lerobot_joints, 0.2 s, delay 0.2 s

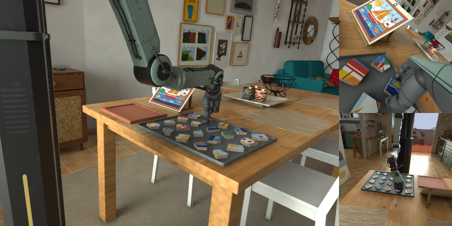R joints -25 19 72 20 -58 -33, 592 323 24, 0 0 -100, 61 79 1, 40, tips 20 15 149, 20 97 150, 7 52 90, -13 48 80. Torso joints 698. Base. Camera -23 -691 371, 36 89 -27, 93 -36 5
{"j1.pos": -24.8, "j2.pos": 18.9, "j3.pos": 71.6, "j4.pos": 19.5, "j5.pos": -58.4, "j6.pos": -33.1, "grip.pos": 35, "thumb_x.pos": 19.6, "thumb_y.pos": 15.1, "thumb_z.pos": 148.5, "index_x.pos": 19.8, "index_y.pos": 96.8, "index_z.pos": 149.8, "middle_x.pos": 7.5, "middle_y.pos": 52.0, "middle_z.pos": 90.0, "ring_x.pos": -13.4, "ring_y.pos": 48.3, "ring_z.pos": 80.2, "t1.pos": 697.7, "forward.pos": 0.0, "left.pos": 0.0, "turn_left.pos": 0.0}

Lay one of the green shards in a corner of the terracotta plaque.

{"j1.pos": -25.0, "j2.pos": 19.0, "j3.pos": 71.9, "j4.pos": 18.9, "j5.pos": -59.0, "j6.pos": -32.5, "grip.pos": 35, "thumb_x.pos": 19.2, "thumb_y.pos": 14.4, "thumb_z.pos": 148.6, "index_x.pos": 19.7, "index_y.pos": 96.6, "index_z.pos": 149.8, "middle_x.pos": 7.4, "middle_y.pos": 52.0, "middle_z.pos": 89.4, "ring_x.pos": -13.4, "ring_y.pos": 48.3, "ring_z.pos": 80.0, "t1.pos": 697.7, "forward.pos": 0.0, "left.pos": 0.0, "turn_left.pos": 0.0}
